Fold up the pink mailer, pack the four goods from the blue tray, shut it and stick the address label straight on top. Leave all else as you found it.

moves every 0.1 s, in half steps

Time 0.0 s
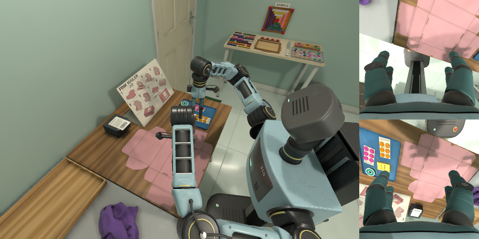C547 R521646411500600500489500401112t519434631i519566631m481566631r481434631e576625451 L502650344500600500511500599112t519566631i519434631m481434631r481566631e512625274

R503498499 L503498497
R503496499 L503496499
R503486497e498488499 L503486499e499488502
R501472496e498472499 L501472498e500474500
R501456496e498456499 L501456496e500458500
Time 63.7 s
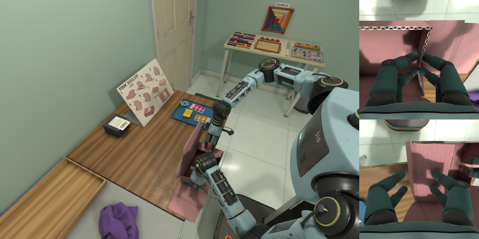C547 R542696388487595473457470415050t518466631i519532631m481532631r481466631e609613440 L520709341490599505455500411000t518506630i519493628m481493629r481507629e563663272

R494550481533500484500i500504500 L494502494491500482500
R496546486540500480500i500501500
R496542488543500478500m500502500
R497530491533500484500i500499500
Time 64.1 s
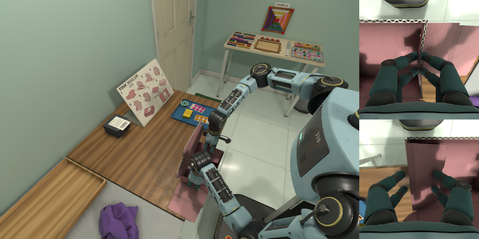C547 R541704386496600492456491411053t518466631i519535631m481535631r481466631e597615433 L520708340498600501455500411000t518506630i519493628m481493629r481507629e561662275

Rm500501500
hold
hold
Rm500499500
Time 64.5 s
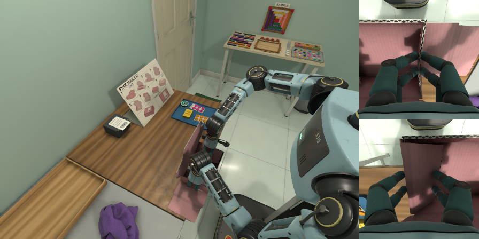C547 R541706386500600500455500411052t518466631i519534631m481536631r481466631e593616429 L520708340498600501455500411000t518506630i519493628m481493629r481507629e561662275

hold
R502502501t500505501m500500499r500505500
R503506503t500505500m500500499
R504510506t500505500m500501500r500505500
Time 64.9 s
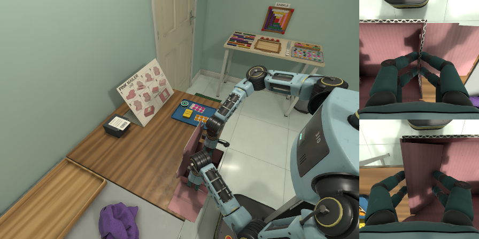C547 R541706386500600500455500411048t518470631i519534631m481536631r481470631e593616429 L520708340498600501455500411000t518506630i519493628m481493629r481507629e561662275

R504514506497500501500t500505500m500500501r500505500
R504514506t500505500r500505500e503500503
R504514506497500501500t500505500r500506500
R504514508497500501500t500505500r500506500
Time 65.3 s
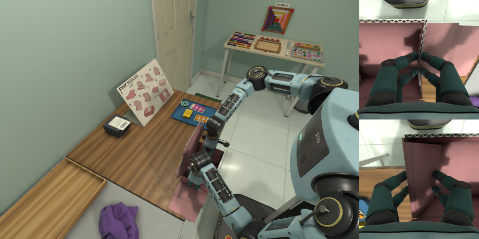C547 R542708387500600499455499411043t518476631i519534631m481536631r481475631e594616430 L520708340498600501455500411000t518506630i519493628m481493629r481507629e561662275

R506514508t500505500r500506500
R506514506497500501500t500505500r500506500
R506514506t500505500r500506500
R504512506495500503500t500503500r500501500
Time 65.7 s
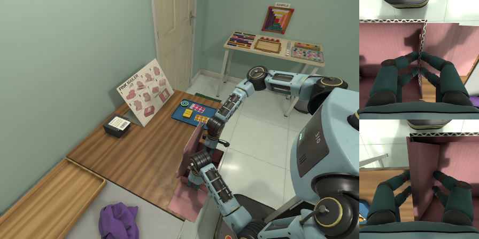C547 R542710388499600498455498411037t518481631i519535631m481536632r481481632e595617430 L520708340498600501455500411000t518506630i519493628m481493629r481507629e561662275

R504510506490500505500t500505498i500490499m500490498r500508497
R504506506483500507500r500508497
R504502506477500511500t500505498i500489499m500490498r500509497
R504500506475500513500t500505499i500491499r500508498
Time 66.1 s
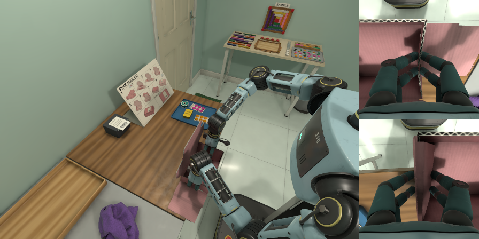C547 R543711389495599488455487411027t518485630i519529631m481529630r481485630e598618433 L520708340498600501455500411000t518506630i519493628m481493629r481507629e561662275

R504500506474500515500t500505499i500492499m500494500r500509498
R503500503474500515500t500505499i500492499m500494500r500509497
R504500501475500513500i500491498m500493499r500509496
R502500501477500511500t500504498i500490497m500493498r500510496
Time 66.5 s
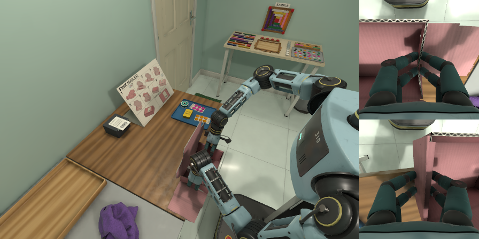C547 R543711389488596474457472414021t518488629i519525631m481526630r481489629e606619437 L520708340498600501455500411000t518506630i519493628m481493629r481507629e561662275

R502500501482500509500t500504498i500490497m500493498r500510496
Rt500505498i500489497m500491498r500511496
Ri500488496m500490497r500512495
R501498498497500501500t500505498i500487496m500489497r500512495
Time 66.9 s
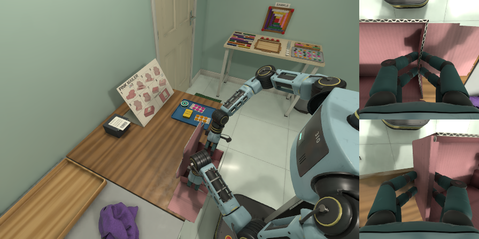C547 R543712390485594469458465416019t518489628i519524630m481525630r481490629e609620438 L520708340498600501455500411000t518506630i519493628m481493629r481507629e561662275

Rt500506498i500485495m500488497r500513494
Rt500507497i500484494m500487496r500515493
Ri500483494m500486496
Rt500508497i500482494m500485495r500517492
R501496498495500503500t500509496i500481493m500483494r500518491
R501494498490500505500i500479492m500482494
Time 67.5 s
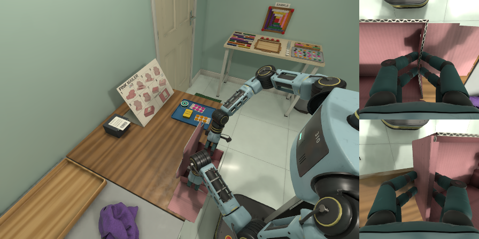C547 R543711390484594468458465417018t518490628i519524630m481524630r481490629e609620438 L520708340498600501455500411000t518506630i519493628m481493629r481507629e561662275

R501494498487500506500t500510496i500478491m500481493r500519490
R501494498487498506500i500477490m500479492r500520489
R501496498490498505500t500511495i500475490m500478492r500521489
R501496498i500474489m500477491r500521489
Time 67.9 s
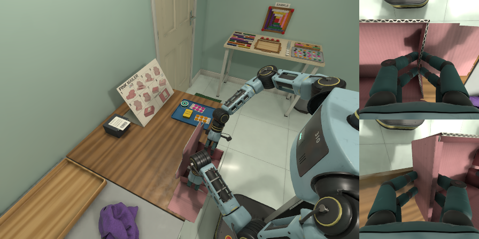C547 R543711390482591463459458419017t518491628i519524630m481524630r481491628e612621439 L520708340498600501455500411000t518506630i519493628m481493629r481507629e561662275

R501498498497500503500t500511495i500473488m500476490r500522488
Rt500512494i500474487m500477490r500523487
hold
Rt500513494i500475488m500478490r500524486
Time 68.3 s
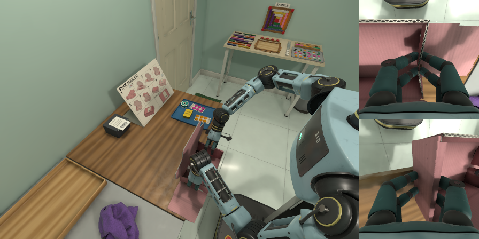C547 R543711390481590462459457419011t518492627i519519628m481519629r481492628e613621439 L520708340498600501455500411000t518506630i519493628m481493629r481507629e561662275

Rt500513494i500475488m500478490r500525485
Rt500513493i500474487m500477489r500525484
Rt500516493i500472485m500475488r500528483
R500498494506498496500t500517492i500471483m500474486r500529481
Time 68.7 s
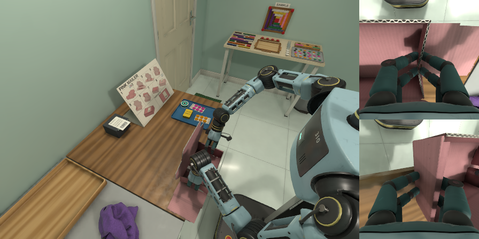C547 R543711390481590462459457419005t518494626i519516628m481516628r481495627e613621439 L520708340498600501455500411000t518506630i519493628m481493629r481507629e561662275

R501500492518498489500i500470483m500473486
R499502489531498483500t500517491i500469482m500472485r500530480e445482482
R497502489540500480500
R497500491543500478500
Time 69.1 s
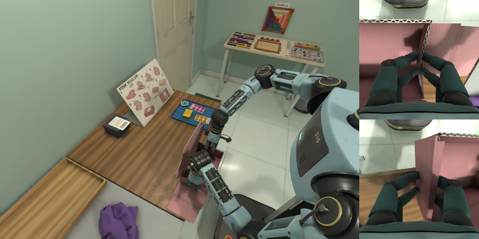C547 R543711390488596475457472414004t518495628i519515628m481514628r481494628e606619437 L520708340498600501455500411000t518506630i519493628m481493629r481507629e561662275

R496498492545500479500t500518489m500475485r500531477
hold
R499498497504498499500i500472483m500476487r500532476
R502498501479500512500
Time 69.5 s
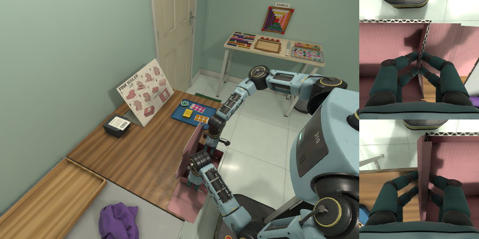C547 R543711389496600492455491411003t518494628i519513627m481513627r481494629e598617433 L519708340498600501455500411000t518506630i519493628m481493629r481507629e561662275

R503498503462500519500
R505496504457500522500
R503494505456498523500
R503494503464500520500
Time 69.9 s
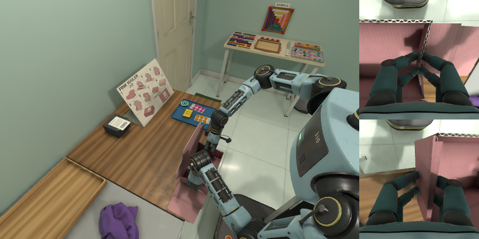C547 R543711389486595471457467416004t518495628i519514628m481515628r481494629e608619438 L520708340498600501455500411000t518507630i519493628m481493629r481507629e561662275

R501494503477500513500
Rt500517490i500470480m500474485
hold
hold
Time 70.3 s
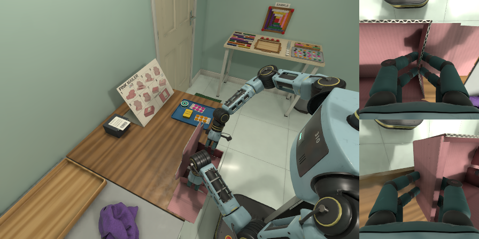C547 R543711390481591462459458419004t518495627i519516629m481516629r481495628e612621439 L520708340498600501455500411000t518506630i519493628m481493628r481507629e561662275

hold
R501502492521498488500
R499504491544498477500e425480471
R497502491556498472500e408476461
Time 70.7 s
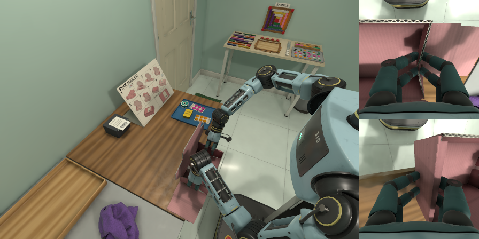C547 R543711390486594470457467416004t518495627i519515629m481515628r481495628e608619438 L520708340498600501455500411000t518507630i519493628m481493629r481507629e561662275

R494500492555500474500
R496498492550500477500
R498500493545498477500
R497500495540498482500
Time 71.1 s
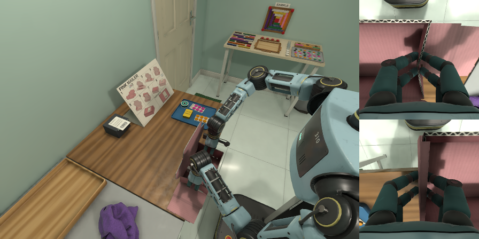C547 R543711389500600498455499411003t518494628i519513627m481513627r481494629e595617430 L520708340498600501455500411000t518506630i519493628m481493629r481507629e561663275

R499500496532498485500i500473483m500477488r500532475
R499500497
R501500498510500495500t500519488i500474484m500479489r500533474
R500500500
